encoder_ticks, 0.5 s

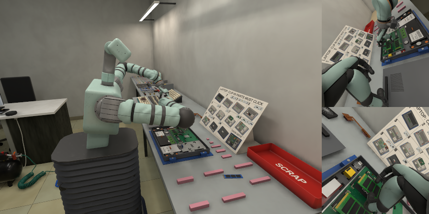R joints 87 31 -76 110 77 -111 132, 487 21 46, 0 0 -100, 100 1 0, 15, tips 14 20 91, 15 57 92, 5 38 54. L joints 121 101 -111 125 126 -46 -7, 448 254 162, 1 0 -100, -57 82 0, 25, tips 13 -13 90, 13 -65 92, 6 -37 62. Torso joints 178. Base. Camera 127 -943 534, 22 92 -32, 97 -25 -3
3039,2404,1182,3299,2928,782,3555,15,14,20,91,15,57,92,5,38,54,3421,3192,790,3470,3483,1521,1973,25,13,-13,90,13,-65,92,6,-37,62,178,0,0,2048

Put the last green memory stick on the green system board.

3004,2419,1188,3310,2874,827,3548,0,14,23,90,15,52,90,5,38,54,3421,3192,790,3470,3482,1521,1974,26,13,-13,90,13,-65,92,6,-37,62,178,0,0,2048
